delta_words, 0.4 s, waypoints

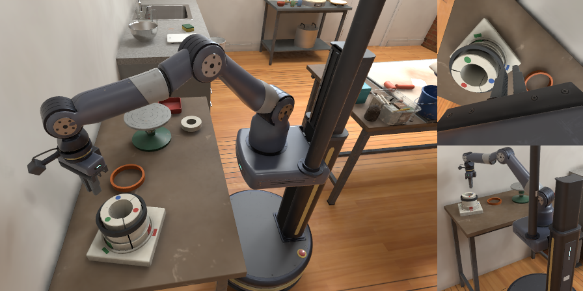R -314 536 438, 0 100 0, -88 0 47, 13. Base. Camera 700, 2 65 76, 100 -3 0

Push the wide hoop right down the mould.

R right 38 up 15 near 20 tipaway 0 open 49 B500500500
